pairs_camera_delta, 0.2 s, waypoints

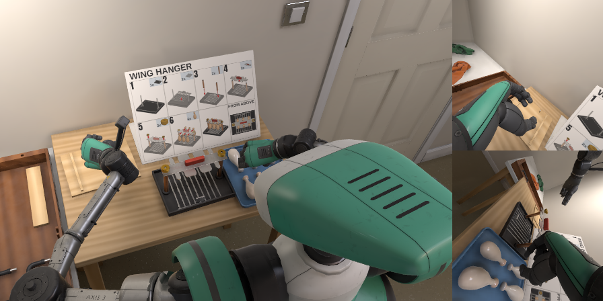R 68 44 1386, -25 21 95, -96 10 -27, 8, tips 16 30 123, 16 62 124, 6 43 73, -10 41 64, -21 39 58. L -326 -22 1240, 7 -16 99, 99 16 -4, 29, tips 15 -24 124, 24 -69 125, 6 -69 125, -10 -40 66, -22 -40 60. Base. Camera 1166, 8 -65 -76

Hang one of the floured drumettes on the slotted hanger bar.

R: position x=-5 y=+22 z=+21 rotation rx=+1.7 ry=-0.2 rz=-4.3 grip=+5 thumb thumb_x=-1 thumb_y=-5 thumb_z=+1 index index_x=-1 index_y=+5 index_z=+2 middle middle_x=+0 middle_y=+0 middle_z=+2 ring ring_x=+0 ring_y=+0 ring_z=+1 little little_x=+1 little_y=+0 little_z=+1 | L: position x=+0 y=+0 z=+0 rotation rx=-0.1 ry=+0.0 rz=+0.2 grip=+1 thumb thumb_x=+0 thumb_y=+0 thumb_z=+0 index index_x=+0 index_y=+0 index_z=+0 middle middle_x=+0 middle_y=+0 middle_z=+0 ring ring_x=+0 ring_y=-1 ring_z=-2 little little_x=+0 little_y=+0 little_z=+0 | base forward=+0 left=+0 turn_left=+0.0
